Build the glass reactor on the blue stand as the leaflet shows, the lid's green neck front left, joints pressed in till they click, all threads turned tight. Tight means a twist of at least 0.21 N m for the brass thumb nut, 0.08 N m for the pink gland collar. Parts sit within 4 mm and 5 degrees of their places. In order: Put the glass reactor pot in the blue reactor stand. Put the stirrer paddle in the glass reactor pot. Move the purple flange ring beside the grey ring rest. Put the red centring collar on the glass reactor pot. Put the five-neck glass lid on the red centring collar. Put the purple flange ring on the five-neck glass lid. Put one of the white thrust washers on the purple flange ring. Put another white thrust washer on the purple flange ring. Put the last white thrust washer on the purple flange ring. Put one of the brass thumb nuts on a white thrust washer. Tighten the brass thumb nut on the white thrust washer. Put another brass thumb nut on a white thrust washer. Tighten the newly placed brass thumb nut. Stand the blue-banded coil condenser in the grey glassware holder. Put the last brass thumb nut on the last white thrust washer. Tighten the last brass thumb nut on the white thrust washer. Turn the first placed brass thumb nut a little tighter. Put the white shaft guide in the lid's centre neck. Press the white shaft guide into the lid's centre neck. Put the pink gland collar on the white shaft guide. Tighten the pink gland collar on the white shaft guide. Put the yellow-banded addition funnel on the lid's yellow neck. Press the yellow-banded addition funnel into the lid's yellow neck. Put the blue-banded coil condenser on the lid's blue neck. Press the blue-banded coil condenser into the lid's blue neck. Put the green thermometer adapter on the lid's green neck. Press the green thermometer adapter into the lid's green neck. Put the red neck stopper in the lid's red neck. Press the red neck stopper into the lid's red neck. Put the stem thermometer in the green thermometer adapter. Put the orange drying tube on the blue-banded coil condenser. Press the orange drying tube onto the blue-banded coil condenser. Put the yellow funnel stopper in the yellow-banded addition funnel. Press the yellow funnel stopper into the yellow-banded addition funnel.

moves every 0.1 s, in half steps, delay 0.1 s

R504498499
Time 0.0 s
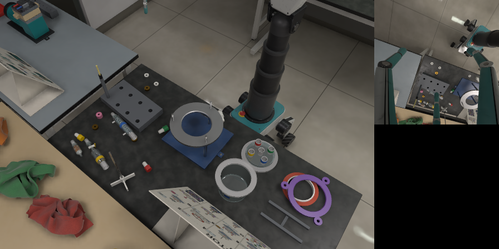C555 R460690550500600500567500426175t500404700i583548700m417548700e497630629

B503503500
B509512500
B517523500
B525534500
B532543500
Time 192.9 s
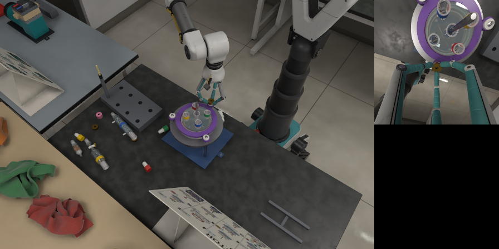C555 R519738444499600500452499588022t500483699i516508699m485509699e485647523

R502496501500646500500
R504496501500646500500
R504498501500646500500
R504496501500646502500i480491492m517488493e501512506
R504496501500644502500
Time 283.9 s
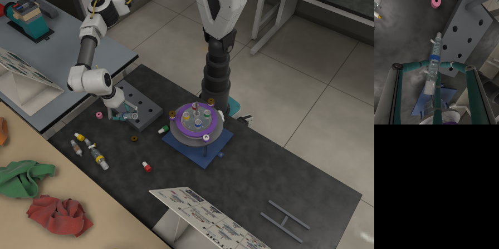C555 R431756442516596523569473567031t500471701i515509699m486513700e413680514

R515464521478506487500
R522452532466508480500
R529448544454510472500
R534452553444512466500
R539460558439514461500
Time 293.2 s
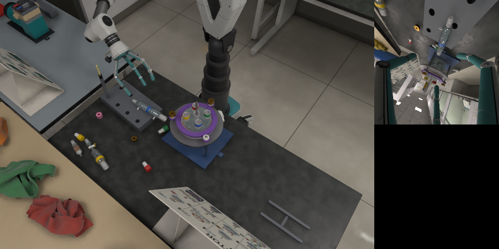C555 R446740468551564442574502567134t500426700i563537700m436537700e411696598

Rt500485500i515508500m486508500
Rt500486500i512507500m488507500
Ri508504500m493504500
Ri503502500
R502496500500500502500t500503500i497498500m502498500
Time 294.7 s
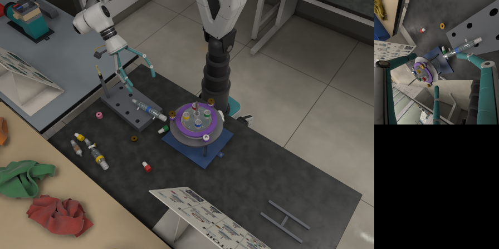C555 R445725454541579455517542589117t500436700i556533700m444533700e402691567

R503504396478400569500t500511500i490494500m510494500
R503516403482396568500t500512500i490494500m510494500
R497536414487394565500t500512500i490494500m510494500
R494558425493396564500t500512500i490494500m510494500
R488588441500400560500t500512500i490494500m510494500
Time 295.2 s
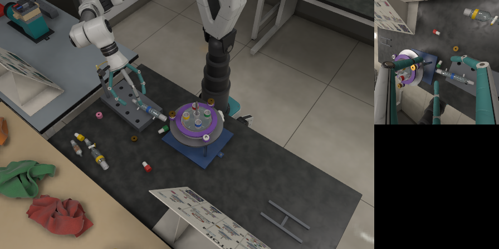C555 R444729435529591469439542567080t500455700i541523700m459523700e404686539

R481614455506402556500t500512500i490494500m511494500
R477638465512400550500t500512500i489494500m511494500
R473648467518400547500t500506500i489494500m511494500
R474644471522408538500t500506500i495497500m505497500
R477628475522420530500t500504500i495497500m505497500
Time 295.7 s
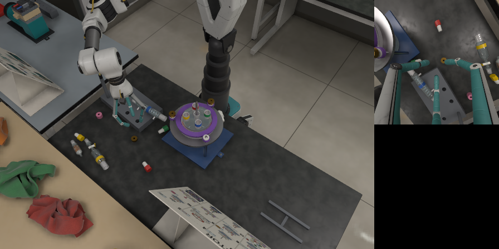C555 R438754427510599489401511511044t500472700i524514700m476514700e412686520

R486598483515444521500t500506498i494497498m506497498
R491566490509464512500t500514496i482490495m518490495
R497536497504482507500t500499500i499500500m500500501
R500516498t500496502i505502502m495503502
hold
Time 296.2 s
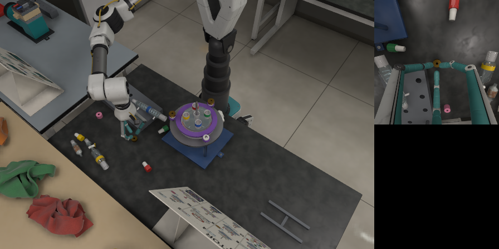C555 R434771425500600500402500480023t500480698i514509698m485509698e417689512

hold
Ri501501500m499500500
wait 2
R504506499
R504516499
R504528499
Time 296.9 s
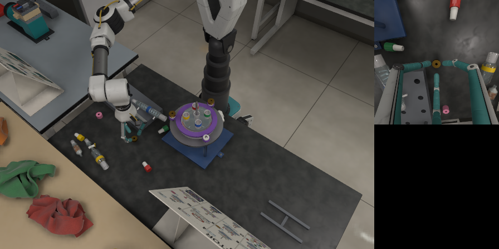C555 R434772425500600500402500479036t500476700i521512699m479512700e417689512

R504534499
R504534501
R502528501
R502516501
hold
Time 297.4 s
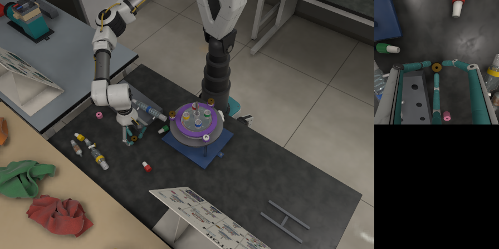C555 R435778425500600500402500479036t500476700i521512699m479512700e419692512

hold
R502500500
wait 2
Rt500503500i498499500m503499500
Rt500505500i496498500m505497500
Rt500505500
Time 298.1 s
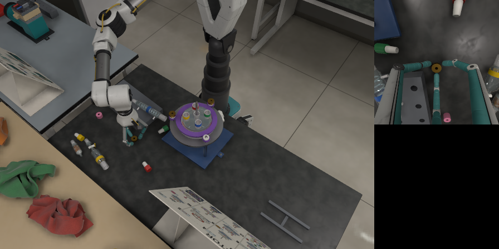C555 R435779425500600500402500479031t500479700i520511699m481511700e419692512

Rt500505500i496498500m505497500
Rt500505500i496498500m505497500
Rt500501500i496497500m501500500
Rt500503499i498499499m503498499
Rt500508497i492495497m510494496
Rt500513496i487492495m516490494
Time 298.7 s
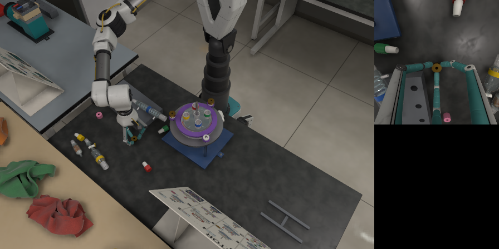C555 R435779425500600500402500479024t500482700i516509699m484510700e419692512

hold
Ri487492495
hold
hold
R502486501
R502474501
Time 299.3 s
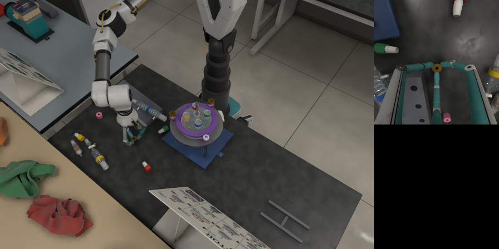C555 R435779425500600500402500479022t500483699i516509699m485509700e419692512

R502450500
R504428499
R504394499
R504364501
R502340500
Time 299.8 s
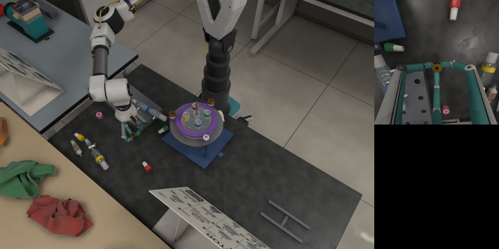C555 R435767425500600499402500479022t500483699i516509699m485509700e416685512

R502330500
R502340501
R504356501
R504390501i486493495
R504422499
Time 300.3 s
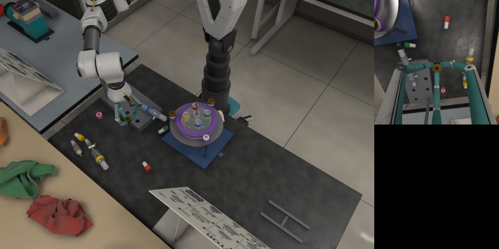C555 R435736425500600499402500479022t500483699i516509699m485509700e414670512

R502454500
R502476500502500500500
hold
hold
hold
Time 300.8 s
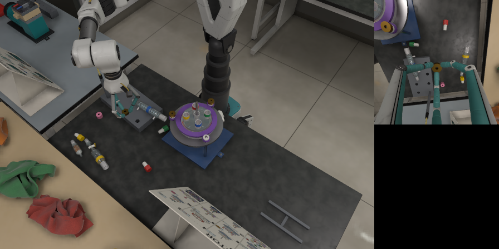C555 R435729425500600500402500479022t500484699i515510699m485509700e414667511

hold
B497502500
B490510500
B479521500
B469532500
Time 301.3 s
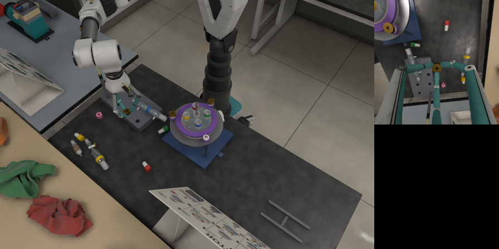C555 R439729426501600500402501479022t500484699i515510699m485509700e420667510

R515496494 B463539500
B460541500
B461539500
B467532500
B476523500
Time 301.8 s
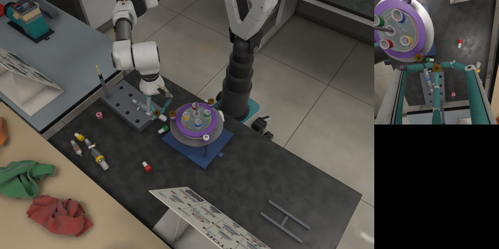C555 R470729422499600501402500479022t500484699i515510699m485509700e449667508

B486512500
hold
hold
hold
hold
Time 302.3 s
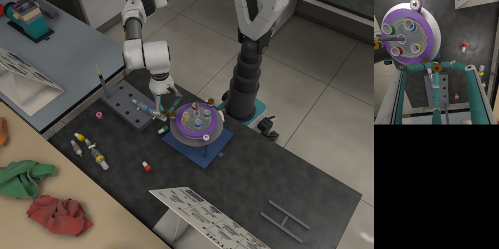C555 R473729423500600500402500479022t500484699i515510699m485509700e452667510

hold
hold
hold
hold
hold
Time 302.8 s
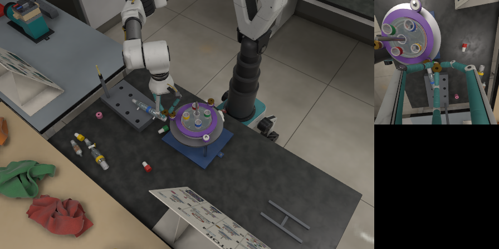C555 R474729423500600500402500479022t500484699i515510699m485509700e453667509

hold
R510490498500492500500
R518478491500484500500
R537456483500464500500
R553438473500448500500
R569428464500430500500
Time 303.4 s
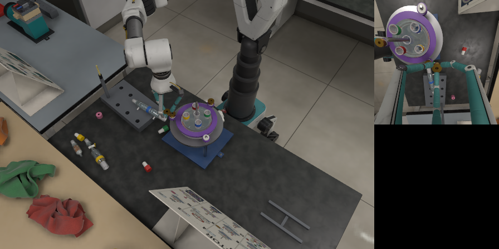C555 R477724421500600500407500464022t500484699i515510699m485509700e455664506

R578428458500420500500t500510497i487491495
R580444458500418500500
R577466460500420500500
R575486461500422500500
R575500461498420500500
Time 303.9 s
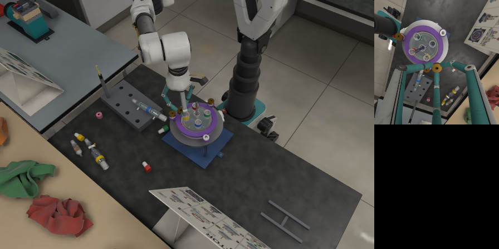C555 R492714413500600501438501422022t500483699i516509699m485509700e464658495

R580526458498418500500
R584550457498414500500
R581574460500418500500
R571582464500426500500
R555574472498442500500
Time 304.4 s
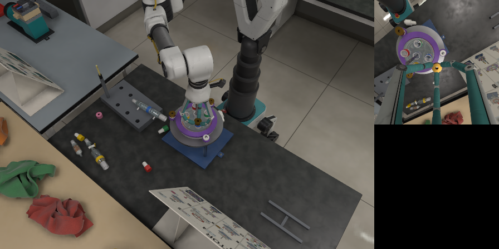C555 R507724405500600501489501401022t500483699i516509699m485509700e473662486

R538558480498460500500
R524544490
R514534497
R506522501500496500500i486493495
R504512501
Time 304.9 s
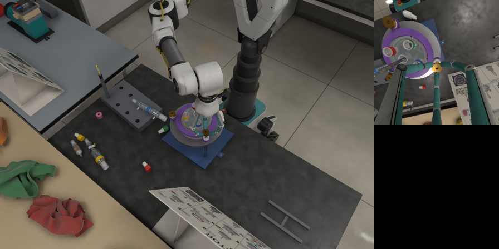C555 R512734402500600500506500400022t500483699i515509699m485509700e476667484

hold
R502500500
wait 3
R504502501
R506506501
R506510501
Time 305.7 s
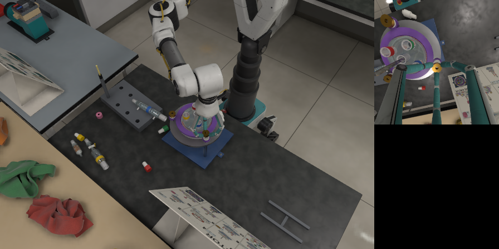C555 R512735402500600500507500400022t500483699i515510699m485509700e476667484

R506512499
R504512499
R504510499500504500500
R502506501500522500500
R502502501500548500500
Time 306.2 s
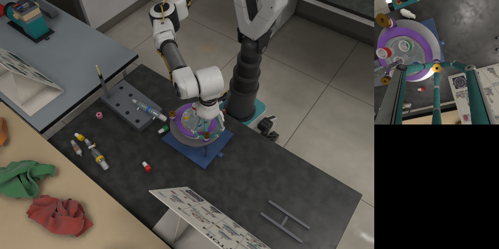C555 R512737402500600500506500400022t500483699i515509699m485509700e477669484

R504500501500586500500
R504498499500618500500
R504498499500638500500e504514499
R504498499500648500500
R504498499500652500500
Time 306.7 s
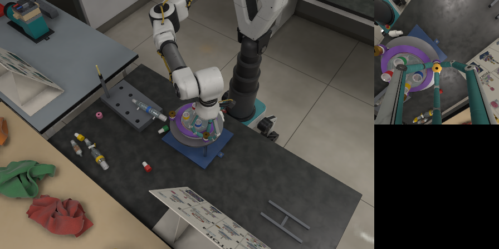C555 R512738402500600500443500418022t500483699i515509699m485509700e477670484

R504498499500652500500
R504498499500654500500i486492495m515489494
R504498499500654500500t500512496i484491494m517488493
R504498499500654500500t500511497i486492495m515489494
R504498499500652502500t500512496i484491494m517488493
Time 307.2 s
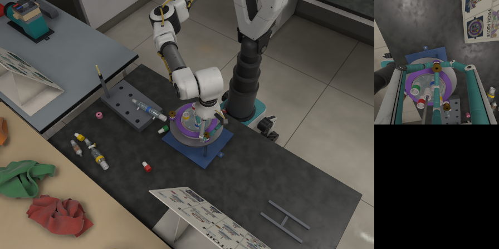C555 R512738402500600500400500507022t500483699i515509699m485509700e477672484

R502498500500652502500t500514496i482490493m519487492e506514499
R502498500500654500500t500512497i483491494m517488493
R502498500498654500500t500513496i481490493m519487492
R502498500500654500500t500514495i480489492m520486491
R502500500500654500500
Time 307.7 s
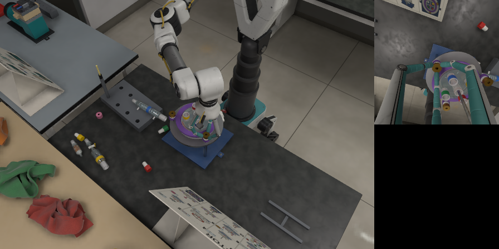C555 R512738402500600500455500589022t500484699i515509699m485509700e478674484

R502500500500654500500
R502498500500654500500t500509497i486493495m514490494
R502498500500652500500t500511497i484492494m516489494
R502498500500652500500t500510497i485493495m515489494e507516496
R502498501500654500500i486493495m514490494
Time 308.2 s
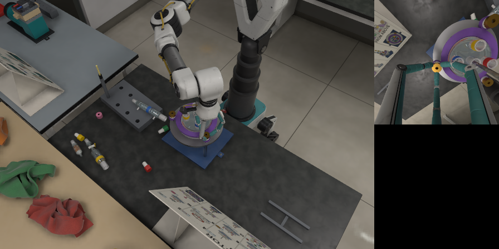C555 R512738402500600500554500584022t500483699i515509699m485509699e478676484

R502498501500654500500i485492494m515489494
R502498501500654500500t500512496i483491493m517488493
R502498501502654500500t500514496i481490493m519487492
R502498501502654500500t500510497i486494495m514490494
R502498501502654500500t500512497i484493495m516489494
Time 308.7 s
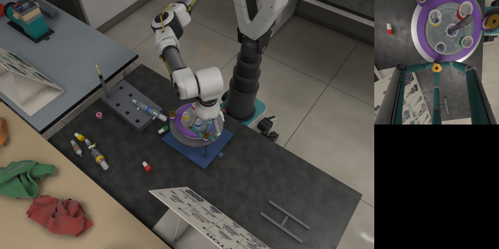C555 R512738402500600500600500495022t500483699i515509699m485509699e479679484

R504498501500650500500t500511497i485493495m515490494e510522498
R504498501500630500500t500510497i487493495m514490494
R504498501500604500500i486493495
R504498501500566500500
hold
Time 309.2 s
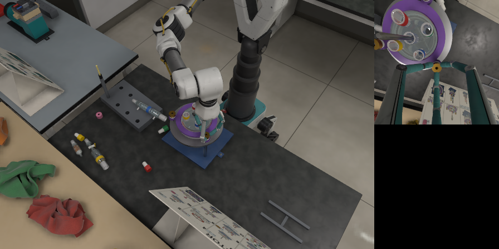C555 R512738402500600500559500419022t500483699i515509699m485509699e480682484

hold
R502498500
hold
hold
R502498500500478500500t500508498i490495496m511493496
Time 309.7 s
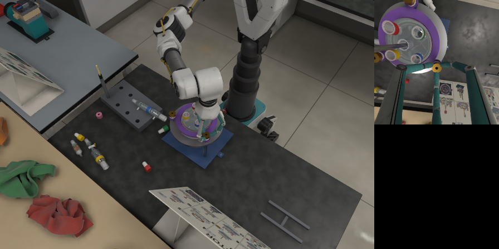C555 R512738402500600500551500414022t500483699i515509699m485509699e480682484

R502498500500452502500t500503499i497498499m504498499
R502494501500414502500t500499500i501500500m500501500
R502492500500382500500t500499500i501500500m499501500
R502488501500362500500t500498500i502500500m499501500
R502488501500352500500t500498500i502501500m498502500
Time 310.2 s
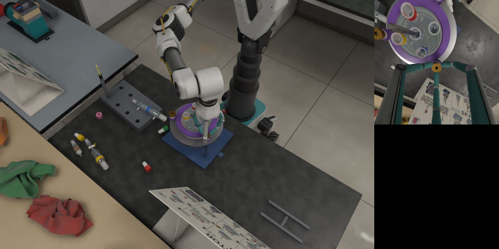C555 R512737402500600500589500455027t500481700i517511699m482509700e479680484

R504490501500348500500t500496500i504502500m497502500
R502494500500348500500t500496500i503502500m497502500
R502496500500348500500i502501500
R502498500500348500500e498492500
R502498501500346500500
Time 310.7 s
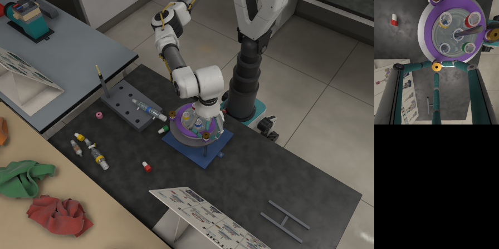C555 R512736402500600500585500553035t500476700i520512699m479512700e478676484

R502498501500346500500
R502498501500346500500
R502498501500348500500
R502498500500348500500
R502498500500348500500
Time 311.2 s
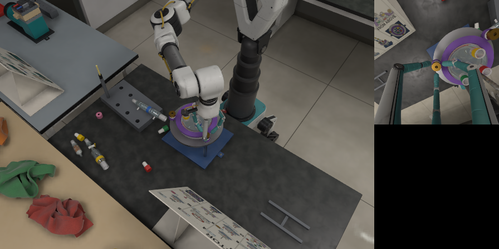C555 R512736402500600500497500600035t500476700i520512699m479512700e478673484

R502498500500348500500
R502498501500346500500
R502498501500346500500
R502498501500346500500e500500500
R504498501500348500500
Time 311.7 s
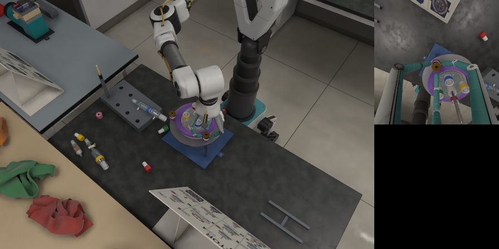C555 R512736402499600500412499548035t500476700i520512699m479512700e477671484

R504498499500348500500
R502498500500348500500
R502498500500346500500
R502498500500346500500
R502498501500346500500
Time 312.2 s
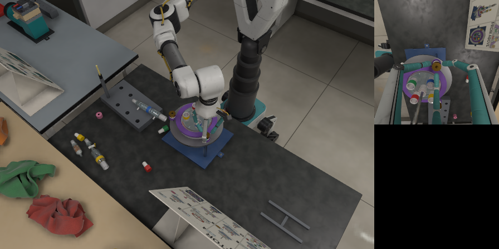C555 R512736402500600500414500449035t500476700i520512699m479512700e477670484

R502500501500348500500
R502502501500352500500
R502506500500370500500
R504508499500396500500
R504506501500432500500
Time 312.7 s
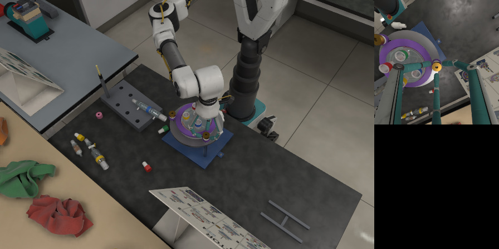C555 R512737402500600499491499400035t500476700i520512699m479512700e476669484

R504504501
hold
hold
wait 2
Rt500503500i498499500m503498500
Rt500505500i496497500m505497500
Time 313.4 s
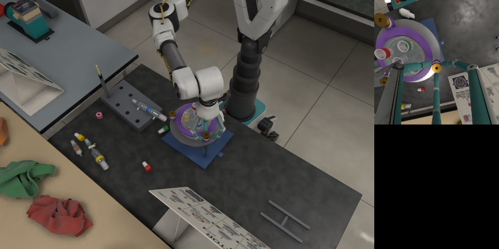C555 R512738402500600499506499400034t500477700i520512699m480511700e476669484

Rt500505500
Rt500505500i496498500m505497500
Rt500506500i496498501m501500500
Rt500501499i499500500m502499499
Rt500506497i493496497m509495496
R502498500t500511496i486492494m517490494
R502498500500504502500i487492495m515491495
R502496500500524502500
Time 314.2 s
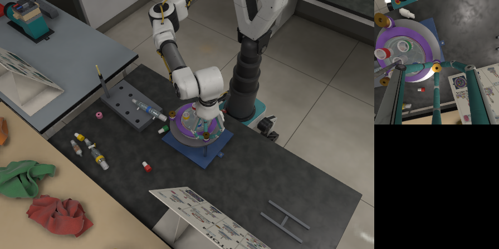C555 R512738402500600499506499400023t500482699i516509699m485509699e476669484

R502496501500550502500i487493495
R502496501500586500500m513491495
R502496501500616500500i486494495e504514499
R502496501500638500500
R504496499500648500500
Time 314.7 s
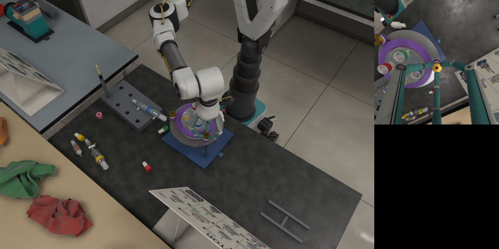C555 R512738402500600500460500408023t500483699i516509699m485509699e477670484

R502496500499652502500
R502496500499652502500
R502496501499652502500t500511497i485493495m514490495
R502498501498652500500i487494495m513491495
R502498501500654500500
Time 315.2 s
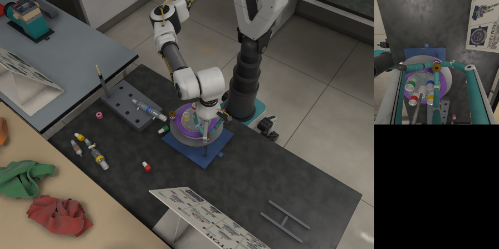C555 R512738402499600500401499486022t500482699i516509699m485509700e478671484

R502498501500654500500
R502496500500654500500
R502496500499652502500i485493495m514491495
R502496501499652502500i486493495m513491495e505514497
R502496501500652502500m514490494
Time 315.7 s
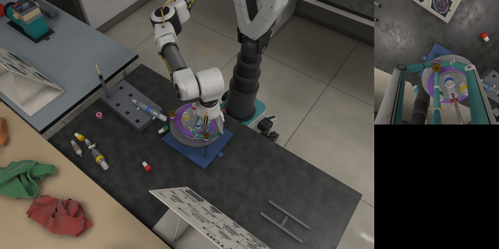C555 R512738402499600501438499578022t500483699i515509699m485509700e478673483

R502498501500654500500m513491495
R502496501500654500500t500512496i485492494m515490494
R502498501500654502500t500511497i487493496m513491495
R502496501500654502500t500512496i485492494m515490494
R502496501500654502500t500511497i487494496m513491495
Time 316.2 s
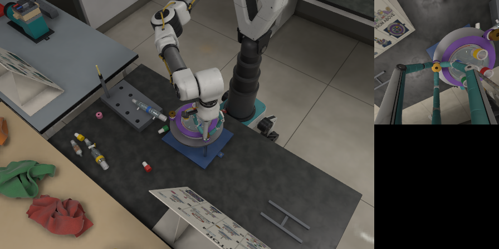C555 R512738402500600501536499593022t500482699i516509699m485508700e479675483

R502496501499652502500t500512496i485492494m515490494e504518501
R502498501499652502500i486493495m514491495
R502498501500652500500t500510497i487493495m513491495
R502496501500654500500t500511497i486493495m514490495
R502496501500654500500t500510497i487493495m513491495
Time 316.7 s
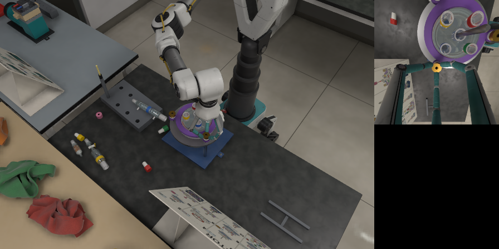C555 R512738402500600501599500516022t500483699i515509699m485509700e479679484

R502496501500654502500t500511497i486493495m514490495
R502498501500648502500t500510497i487493495m514491495
R502498501500630502500t500512496i485492494m516490494
R502496501500604500500t500510497i487493495m513491495e508518498
R502496501498568500500
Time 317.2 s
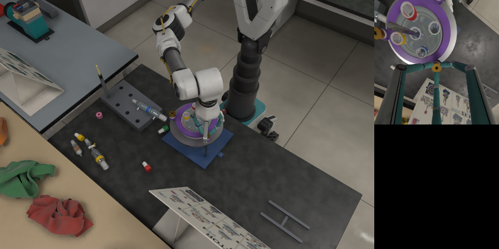C555 R512738402500600501568500427022t500483699i515509699m485509700e480681484

hold
hold
hold
hold
hold
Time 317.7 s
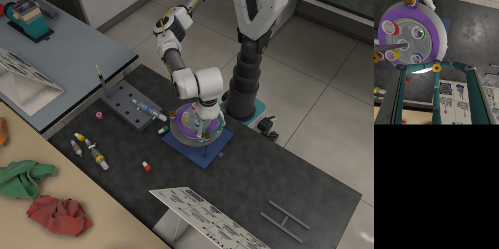C555 R512738402500600500551500414022t500483699i515509699m484509700e480683484

R502496500500476500500t500508498i490495497m510493497
R502496500500450500500t500503499i497498499m503498499
R502494500500412500500t500499500i501500500m500501500
R502492500500382502500t500499500i502500500m499501500
R502490500502362501500t500498500i502500500m499502500
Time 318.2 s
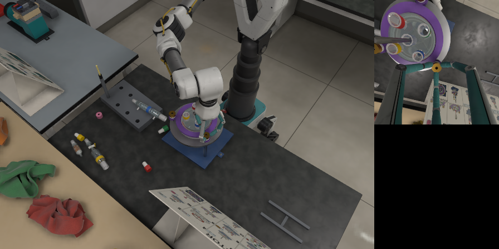C555 R512738402500600500574500432025t500481699i516510699m483509700e480681484

R502490500502352501500t500498500i502501500m498502500
R502492500502350500500t500496500i503501500m497502500
R502494500500348500500m497502500
R502496501500348500500
R502498501500346500500
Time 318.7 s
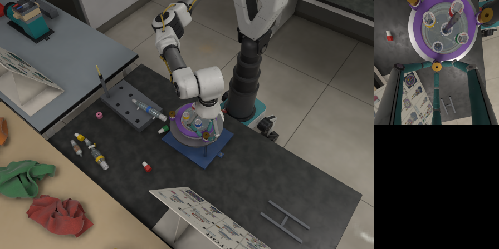C555 R512736402500600500597500525034t500477699i520511699m480512700e479676483

R502498501502346500500
R502498500500346500500e498494500
R502498500500348498500
R502498501500348498500
R502498501502348500500
